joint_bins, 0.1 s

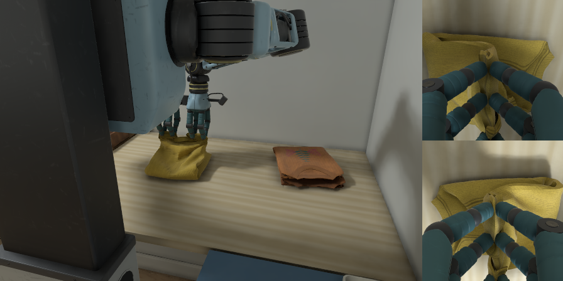R joints 87 24 -106 93 -89 75 68, 441 -61 111, -9 0 -100, -100 0 9, 0, tips 18 -6 131, 19 10 132, -19 10 132, -19 -7 131. L joints 66 22 -80 91 -108 92 68, 441 45 111, -9 0 -100, 100 1 -9, 0, tips 19 4 131, 19 -12 131, -19 -13 130, -19 3 131. Torso joints 756. Base. Camera -437 -362 465, 89 26 -38, 28 -96 -2

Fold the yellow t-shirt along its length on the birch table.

125 125 127 120 128 126 124 0 128 128 128 128 128 128 128 128 128 128 128 128 127 125 127 120 127 125 124 0 128 128 128 128 128 128 128 128 128 128 128 128 128 128 128 128
